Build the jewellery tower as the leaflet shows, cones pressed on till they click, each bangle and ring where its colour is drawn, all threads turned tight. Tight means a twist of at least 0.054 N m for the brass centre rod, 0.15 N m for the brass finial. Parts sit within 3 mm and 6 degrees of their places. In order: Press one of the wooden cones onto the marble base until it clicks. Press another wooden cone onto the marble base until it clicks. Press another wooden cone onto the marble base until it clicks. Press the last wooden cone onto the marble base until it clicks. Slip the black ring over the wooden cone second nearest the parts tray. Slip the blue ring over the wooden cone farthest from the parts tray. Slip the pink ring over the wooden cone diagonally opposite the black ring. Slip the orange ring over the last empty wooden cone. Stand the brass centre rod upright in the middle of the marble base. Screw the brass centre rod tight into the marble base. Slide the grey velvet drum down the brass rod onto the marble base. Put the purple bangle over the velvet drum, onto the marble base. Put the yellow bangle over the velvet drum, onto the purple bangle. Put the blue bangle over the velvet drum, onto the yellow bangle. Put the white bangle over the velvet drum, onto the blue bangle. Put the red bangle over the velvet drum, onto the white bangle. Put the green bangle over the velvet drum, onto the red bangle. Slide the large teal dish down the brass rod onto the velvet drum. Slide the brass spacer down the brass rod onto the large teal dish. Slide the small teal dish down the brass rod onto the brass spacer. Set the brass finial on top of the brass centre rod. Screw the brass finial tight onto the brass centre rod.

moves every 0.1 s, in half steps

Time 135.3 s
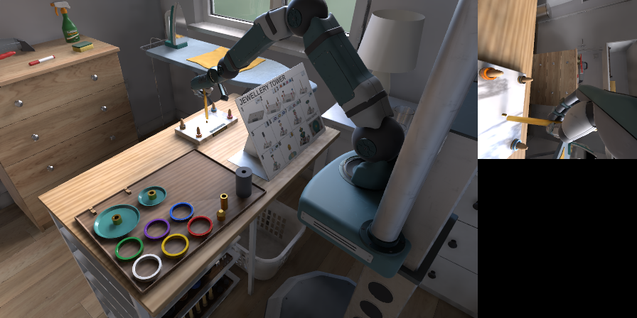C538 R467636534504575566401495511005t515536624i524555626m506557625e543544447

Rt501511496
R501498502496504500500
R501498502491506501500t500510497
R501496502489506502500
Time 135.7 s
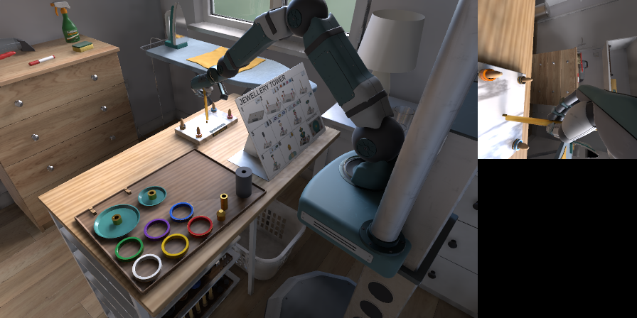C538 R467636534505577563401495513005t515536624i524554626m506557625e543544447

R500496500492506503500
hold
hold
R501502502
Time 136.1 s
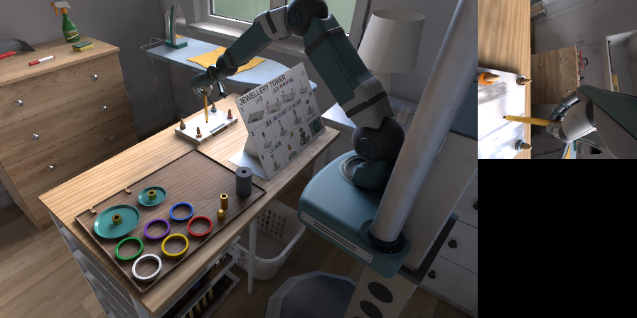C538 R467636534506579560401495516005t515536624i524554625m506557625e544544447

R499504503
hold
Rt501509497i499495498m500495498
hold
